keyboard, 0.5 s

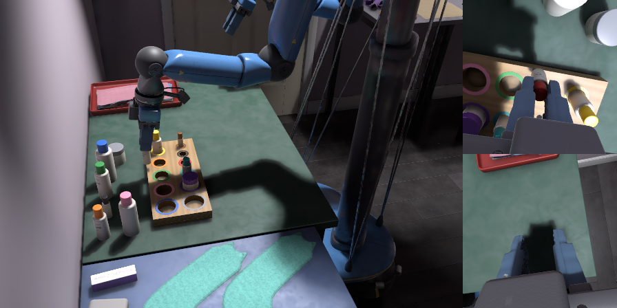R -5 559 1463, -48 87 -11, -23 0 97, 30. L -217 658 925, -17 98 -4, -24 0 97, 15. Base. Camera 1565, 0 60 80, 100 -1 0

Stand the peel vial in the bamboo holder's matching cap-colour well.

L> d75 f2 w21 x3
